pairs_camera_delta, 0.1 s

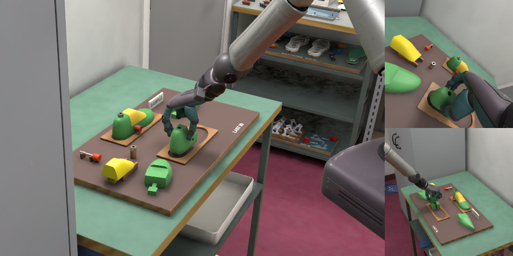R -33 13 1468, -6 88 48, -90 -26 36, 36, tips 15 20 124, 24 71 126, 6 72 126, -10 43 56, -22 41 51. Camera 784, 6 -88 -47

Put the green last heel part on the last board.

position x=+0 y=+1 z=+0 rotation rx=-0.1 ry=-0.3 rz=+0.1 grip=-15 thumb thumb_x=+3 thumb_y=+35 thumb_z=-11 index index_x=-2 index_y=-18 index_z=-4 middle middle_x=+0 middle_y=-18 middle_z=-6 ring ring_x=+0 ring_y=-1 ring_z=+0 little little_x=+1 little_y=-1 little_z=+1
